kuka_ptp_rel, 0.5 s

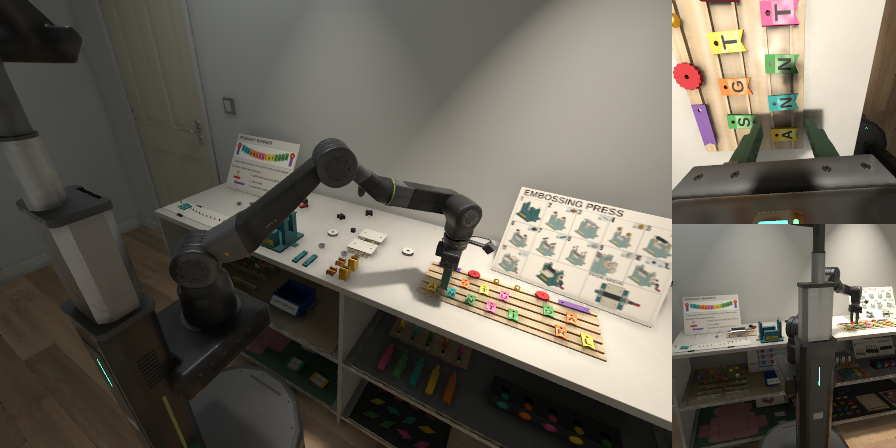R joints 48 63 41 0 77 39, 482 -561 65, 0 1 -100, -100 -5 0, 57. Torso joints 401. Base. Camera -315 -644 654, 75 45 -49, 52 -86 1

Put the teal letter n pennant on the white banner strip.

PTP_REL {A1 1.13, A2 3.20, A3 -5.60, A4 -0.01, A5 2.38, A6 -1.12}
